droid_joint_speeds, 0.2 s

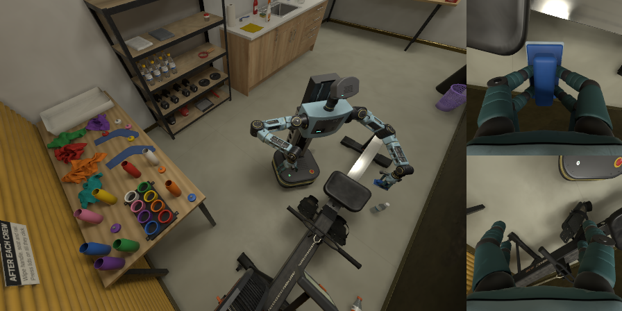R joints 57 94 -55 135 93 -90 -48, 329 -329 770, 0 0 -100, 0 100 0, 112, tips 19 -66 131, 19 66 131, -19 66 131, -19 -66 131. L joints 36 57 -45 72 66 -79 -36, 483 450 567, 0 1 -100, -74 67 1, 23, tips 19 20 130, 19 -19 130, -19 -19 131, -19 20 131. Torso joints 490. Base. Camera 867 -753 1869, -56 4 -83, 15 99 -5

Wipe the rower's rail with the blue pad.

[0.00, 0.02, 0.00, 0.00, 0.00, 0.01, -0.01, 0.00, 0.000, 0.000, 0.000, 0.000, 0.000, 0.000, 0.000, 0.000, 0.000, 0.000, 0.000, 0.000, 0.00, 0.01, 0.00, 0.02, 0.00, 0.00, 0.01, 0.93, 0.000, 0.000, 0.000, 0.000, 0.000, 0.000, 0.000, 0.000, 0.000, 0.000, 0.000, 0.000, 0.000, -0.059, 0.280, 0.38]
